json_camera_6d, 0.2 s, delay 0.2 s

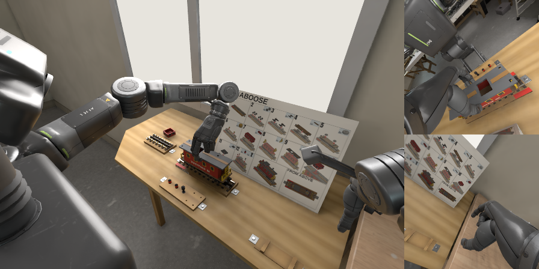R 300 162 433, 3 82 56, 64 -45 62, 41, tips 15 8 124, 15 85 125, 7 43 74, -10 40 66, -22 39 60. L 7 65 741, 3 84 54, 64 -43 63, 54, tips 15 -8 124, 24 -77 126, 6 -77 125, -10 -43 56, -22 -41 51. Base. Camera 586, -3 -82 -56
{"right": {"position": [0.300, 0.162, 0.433], "rotation": [-0.766, -0.341, 0.545, 0.642, -0.451, 0.620], "gripper": 0.041, "thumb": [0.015, 0.008, 0.124], "index": [0.015, 0.085, 0.125], "middle": [0.007, 0.043, 0.074], "ring": [-0.010, 0.040, 0.066], "little": [-0.022, 0.039, 0.060]}, "left": {"position": [0.007, 0.065, 0.741], "rotation": [-0.764, -0.329, 0.555, 0.644, -0.430, 0.633], "gripper": 0.054, "thumb": [0.015, -0.008, 0.124], "index": [0.024, -0.077, 0.126], "middle": [0.006, -0.077, 0.125], "ring": [-0.010, -0.043, 0.056], "little": [-0.022, -0.041, 0.051]}, "base": [0.000, 0.000, 0.000]}

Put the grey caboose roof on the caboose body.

{"right": {"position": [0.300, 0.162, 0.433], "rotation": [-0.765, -0.340, 0.546, 0.643, -0.451, 0.620], "gripper": 0.041, "thumb": [0.014, 0.008, 0.124], "index": [0.015, 0.085, 0.125], "middle": [0.007, 0.043, 0.074], "ring": [-0.010, 0.040, 0.065], "little": [-0.021, 0.039, 0.059]}, "left": {"position": [0.007, 0.065, 0.741], "rotation": [-0.764, -0.330, 0.555, 0.645, -0.429, 0.632], "gripper": 0.066, "thumb": [0.015, -0.002, 0.124], "index": [0.024, -0.086, 0.126], "middle": [0.006, -0.086, 0.125], "ring": [-0.010, -0.042, 0.057], "little": [-0.022, -0.040, 0.052]}, "base": [0.000, 0.000, 0.000]}
